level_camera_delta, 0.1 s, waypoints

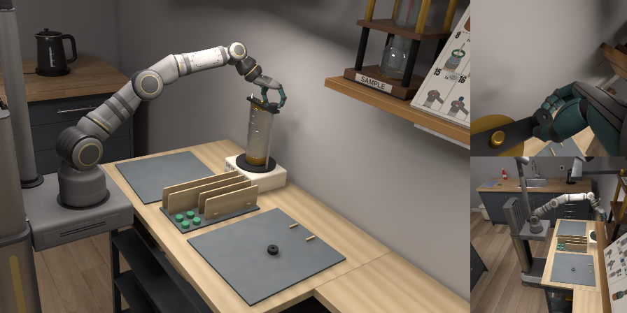R 172 491 1428, 25 96 13, 91 -18 -38, 29, tips 12 17 105, 20 58 105, 5 58 105. Base. Camera 1663, 4 44 90, 100 -8 0

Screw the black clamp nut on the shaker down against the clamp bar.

R499500500488454495503t500498500i500502500m500502500 B500500500
